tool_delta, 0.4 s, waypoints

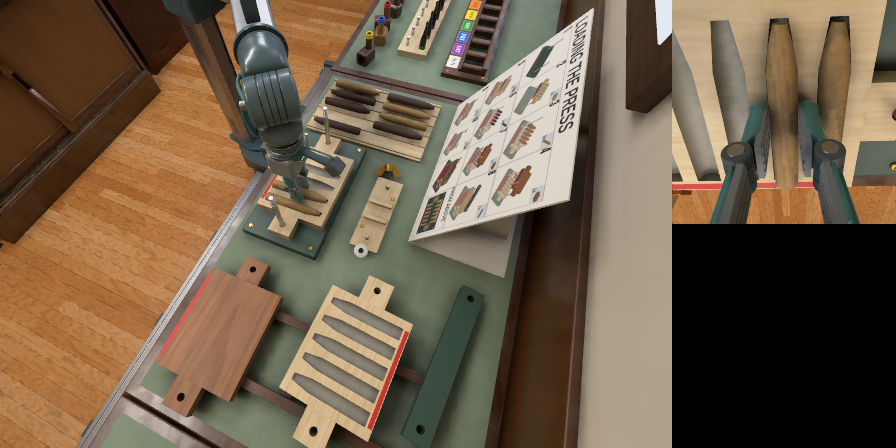R -99 523 349, 1 100 0, -39 1 -92, 18. Base. Camera 580, -4 89 45, 100 4 0

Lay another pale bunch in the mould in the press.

R500500500500500500504 B500500500
